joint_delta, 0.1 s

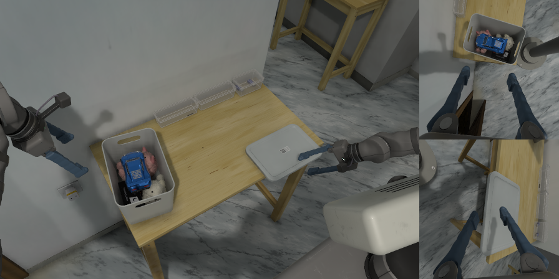R joints 40 95 -89 120 -88 4 -108, 380 -391 44, 54 42 -73, 71 24 66, 53. L joints 90 49 -73 76 -116 113 -102, 622 297 327, 7 -34 -94, -99 5 -9, 95. Camera 63 284 993, 50 -36 -79, -55 -84 4

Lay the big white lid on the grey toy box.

R479497469497388378645497
